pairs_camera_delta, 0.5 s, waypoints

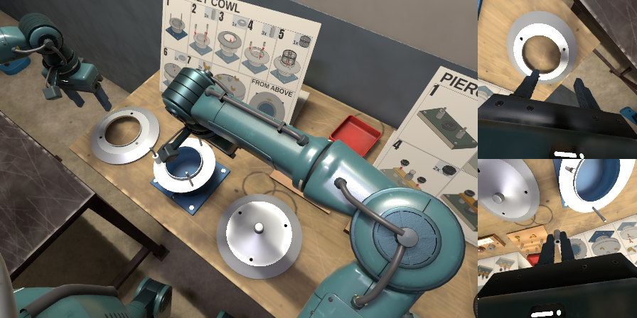R -24 -25 604, 21 30 93, -78 -53 34, 12. L -374 -142 760, 6 49 87, -98 -16 15, 68. Base. Camera 690, -5 -49 -87

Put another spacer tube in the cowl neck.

R: position x=-85 y=+36 z=-17 rotation rx=-0.4 ry=-1.0 rz=-0.9 grip=-4 | L: position x=+0 y=+0 z=+0
